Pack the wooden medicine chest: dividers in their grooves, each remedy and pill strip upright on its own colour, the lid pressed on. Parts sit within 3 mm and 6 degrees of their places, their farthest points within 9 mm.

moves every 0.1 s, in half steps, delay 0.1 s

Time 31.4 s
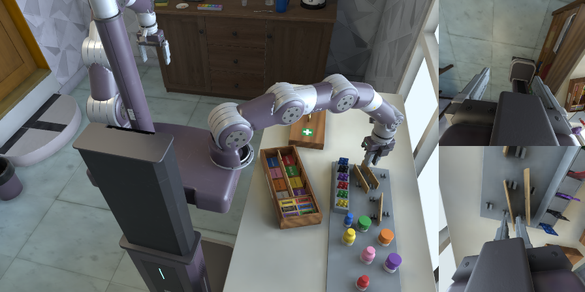C545 R626742456499600501402500481019e572645439 L422677549500600501596500473094e412588489

R496532500
R496536500
R498530500
R498522500500500498500
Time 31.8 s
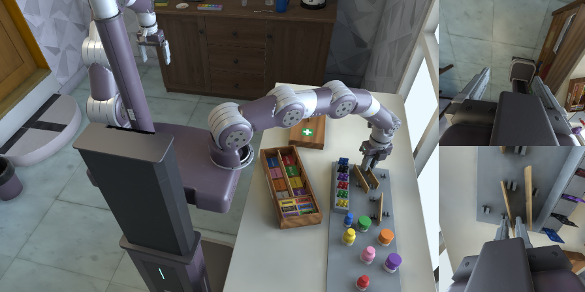C545 R626750457499600501402499481019e572652439 L422677549500600501596500473094e412588489

R498516498
R498508498
hold
hold
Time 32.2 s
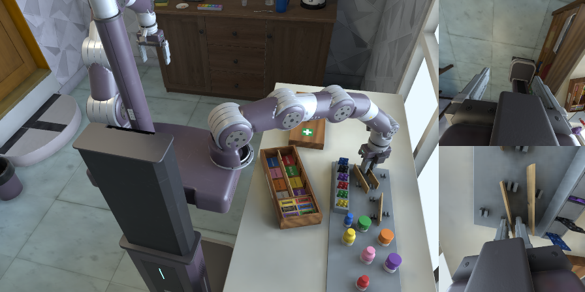C545 R626752457500600501402500482019e572654439 L422677549500600501596500473094e412588489

R496498498500500500481
hold
hold
hold
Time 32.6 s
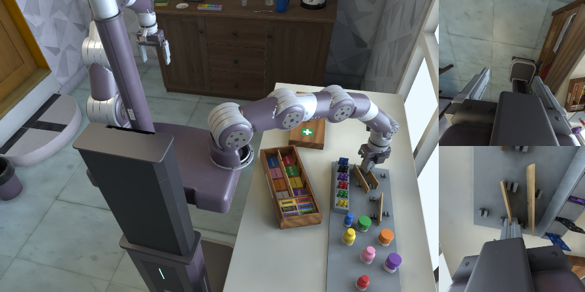C545 R626752457499600501402500482003e572654439 L422677549500600501596500473094e412588489

R498494500
R498478500
R498460498
R492444498500498500500
R482436498500492500500
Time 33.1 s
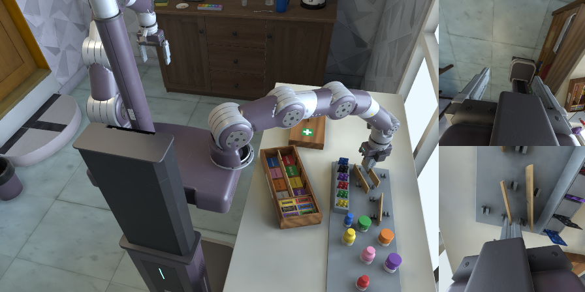C545 R626747457500600501402500481003e572646439 L422677549500600501596500473094e412588489

R462436498500482500500
R442440496500472500500
R430454496500466502500
R426468496500464502500
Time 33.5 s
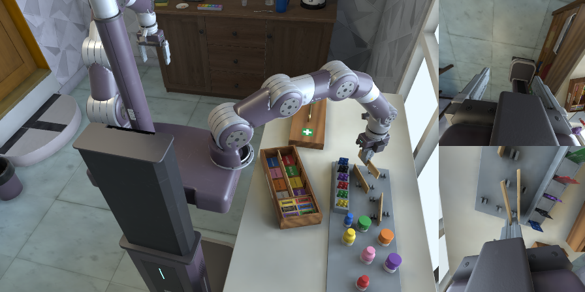C545 R617734456501600501406501466003e567627440 L422677549500600501596500473094e412588489

R428478496500464502500
R428484496500464502500e480450508 Le498500502
R426490496500462502500
R428494496500464502500
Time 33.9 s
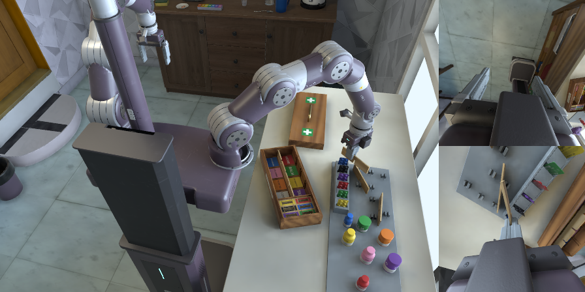C545 R601730456500600501419501441003e562616441 L422677549500600501596500473094e412588489

R428496496500464500500
R428496494500464500500
R428496494500464502500
R430498496500464502500
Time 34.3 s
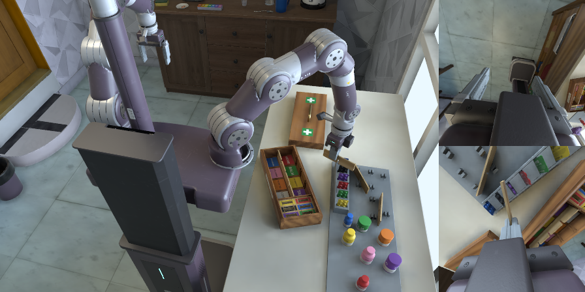C545 R586730455500600501438501421003e557610442 L422677549500600501596500473094e412588489

R430498496500464500500
R430498496500466500500
R428498496500464500500
R428500494500464500500
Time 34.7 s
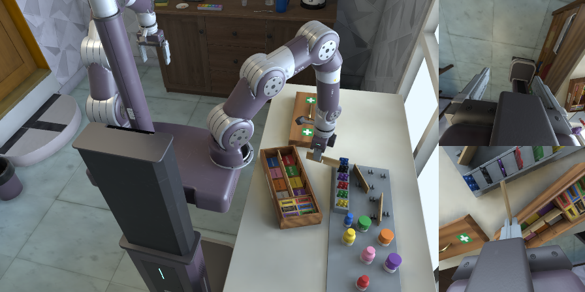C545 R571730455500600501462500408003e551606445 L422677549500600501596500473094e412588489

R430500494500464502500
R430502496500464502500
R432504496500466500500
R434508496500468500500e452506502 Le500498502
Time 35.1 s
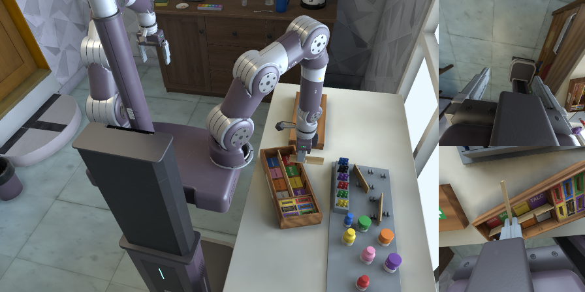C545 R556731454500600500489500401003e545605448 L422677549500600501596500473094e412588489

R440510496500470502500e444512494 Le500496502
R448514496500474502500e452516492 Le500498504
R464520496500482500500e466522494 Le500498502
R480524498502490500500e480526494 Le500500504
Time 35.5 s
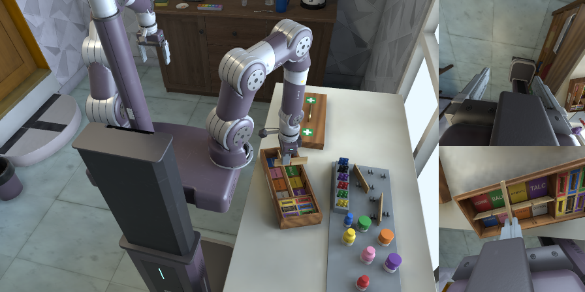C545 R543734454499600500510500401003e536609448 L422677549500600501596500473094e412587489

R492518498e492520498
R498508498e500510500
Re502504502
hold
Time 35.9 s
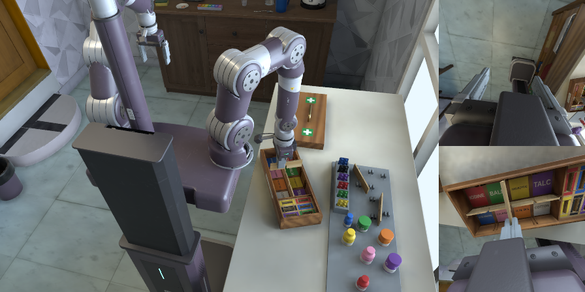C545 R542738454499600501513501401003e535611447 L422677549500600501596500473094e412587489

hold
hold
R500500500
hold
R500502496
